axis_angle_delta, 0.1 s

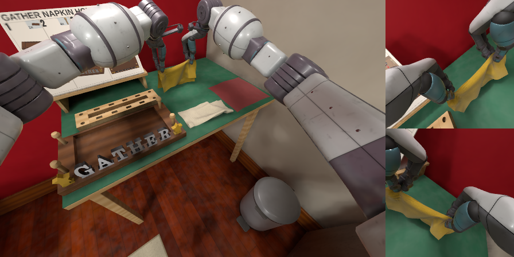R 1054 -189 129, -1 0 -100, 91 41 -1, 0, tips 21 46 154, 30 65 155, 6 64 155. L 996 -25 131, 0 -1 -100, -99 -16 0, 0, tips 20 -46 154, 29 -64 155, 6 -61 155. Base. Camera 257 -18 457, 65 -15 -75, -23 -97 0

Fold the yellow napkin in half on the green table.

right position: -1.4 -0.5 -0.8; rotation: 0.60 0.75 0.28 0.3; thumb: 0.1 1.5 -0.5; index: -0.1 -1.0 -0.4; middle: 0.0 -0.5 -0.3
left position: -1.4 -0.5 -0.8; rotation: 0.04 0.92 -0.39 0.2; thumb: 0.2 -1.5 -0.5; index: 0.0 1.0 -0.4; middle: 0.1 0.4 -0.3
base: 0.0 0.0 0.0
